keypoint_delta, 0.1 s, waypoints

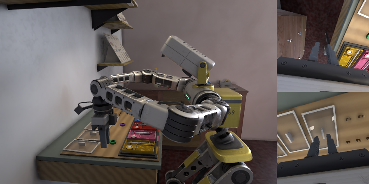R -222 409 1134, 0 100 0, 15 0 99, 22. L -129 337 599, 0 100 0, 15 0 99, 22. Base. Camera 479, 0 24 97, 100 2 0

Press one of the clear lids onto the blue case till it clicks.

R501524501499500500499500500 L500500501 B500500500
